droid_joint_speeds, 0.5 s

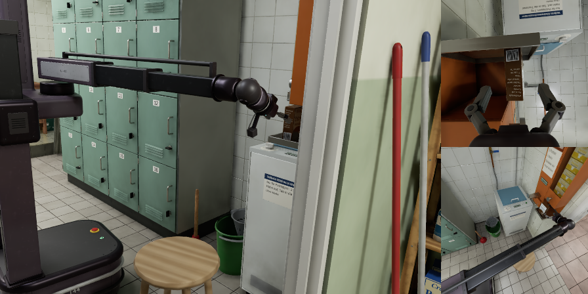R joints 76 260 260 59 -83 -85, 459 -954 1036, 86 8 -51, -9 100 1, 70. Torso joints 635. Camera -434 -1695 1238, 63 73 -26, 76 -65 5

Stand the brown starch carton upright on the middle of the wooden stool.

[0.00, 0.000, 0.000, -0.01, 0.00, 0.00, 0.00, -0.038]
